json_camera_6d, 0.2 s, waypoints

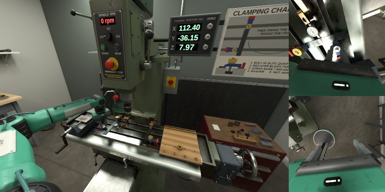R 539 168 43, 0 91 41, 85 22 -48, 110. L -298 218 774, 0 91 41, -74 28 -61, 23. Base. Head 32 24. Camera 552, 0 -91 -41
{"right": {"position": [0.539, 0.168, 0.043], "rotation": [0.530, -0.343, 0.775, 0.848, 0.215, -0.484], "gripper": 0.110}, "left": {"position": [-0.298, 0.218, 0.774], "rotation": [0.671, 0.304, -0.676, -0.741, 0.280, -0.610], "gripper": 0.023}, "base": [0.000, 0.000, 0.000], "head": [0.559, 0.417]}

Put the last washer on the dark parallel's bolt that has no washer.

{"right": {"position": [0.539, 0.168, 0.042], "rotation": [0.530, -0.344, 0.775, 0.848, 0.216, -0.484], "gripper": 0.110}, "left": {"position": [-0.298, 0.223, 0.776], "rotation": [0.671, 0.300, -0.678, -0.741, 0.276, -0.612], "gripper": 0.000}, "base": [0.000, 0.001, 0.000], "head": [0.551, 0.419]}
